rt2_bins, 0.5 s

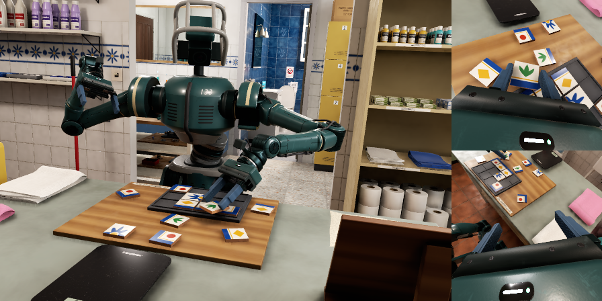R 302 -255 251, 57 54 -62, 80 -52 29, 110. L 560 223 70, 64 -49 -60, -62 -78 -3, 54. Base. Camera 1425 441 413, -95 -22 -23, -23 97 5

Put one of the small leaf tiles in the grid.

0 128 128 128 128 128 128 0 91 137 129 135 127 53 144 128 128 128
